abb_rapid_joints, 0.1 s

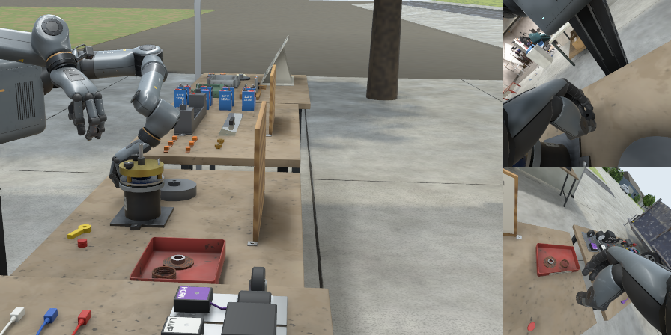R joints 127 84 -116 117 81 -67 79, 604 -264 293, 1 1 -100, 93 -37 0, 33, tips 17 22 123, 26 71 124, 6 71 124, -13 40 67. L joints 81 60 -84 107 129 -75 -92, 442 97 53, 1 0 -100, 82 57 0, 16, tips 17 -30 123, 25 -63 124, 6 -63 124, -13 -41 57. Torso joints 542. Base. Camera 1490 -1343 591, -40 87 -27, 91 42 1
T_ROB_R: MoveAbsJ [126.7,84.2,-115.7,116.6,80.9,-67.3,78.6], vmax, fine, tool0;
T_ROB_R: g_MoveTo 33.2;
T_ROB_R: Set_thumb [16.5,21.7,123.3];
T_ROB_R: Set_index [25.8,71.3,124.5];
T_ROB_R: Set_middle [5.6,71.4,124.5];
T_ROB_R: Set_ring [-13.1,40.0,66.5];
T_ROB_L: MoveAbsJ [81.0,60.2,-83.5,107.2,129.4,-74.7,-92.0], vmax, fine, tool0;
T_ROB_L: g_MoveTo 16.1;
T_ROB_L: Set_thumb [16.8,-30.3,123.2];
T_ROB_L: Set_index [25.0,-63.3,124.4];
T_ROB_L: Set_middle [5.6,-62.5,124.0];
T_ROB_L: Set_ring [-13.4,-40.9,57.2];
Set_torso [541.9];
Set_base [0.0,0.0,0.0];

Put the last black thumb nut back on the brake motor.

T_ROB_R: g_MoveTo 32.9;
T_ROB_R: Set_thumb [16.6,21.7,123.3];
T_ROB_R: Set_index [25.9,71.2,124.4];
T_ROB_R: Set_middle [5.6,71.4,125.0];
T_ROB_R: Set_ring [-13.1,40.1,66.6];
T_ROB_L: MoveAbsJ [85.4,62.0,-81.9,106.3,133.7,-74.7,-85.9], vmax, fine, tool0;
T_ROB_L: g_MoveTo 1.6;
T_ROB_L: Set_thumb [19.0,-47.5,118.0];
T_ROB_L: Set_index [24.1,-53.4,121.5];
T_ROB_L: Set_middle [5.6,-53.4,120.2];
T_ROB_L: Set_ring [-13.3,-41.9,56.6];
